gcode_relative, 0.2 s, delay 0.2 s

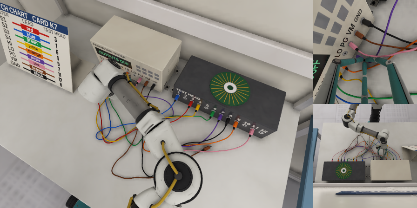R 711 27 16, 55 2 -84, -83 -3 -55, 7, tips 0 -12 199, 8 4 198, -8 3 199. Base. Camera 386 -288 724, 40 21 -89, 47 -88 0

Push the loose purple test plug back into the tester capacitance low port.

G91 G1 X1.2 Y0.2 Z0.3 A0.4 B-1.0 C0.6 S25.9
M100 (middle) -1.6 0.7 -0.4
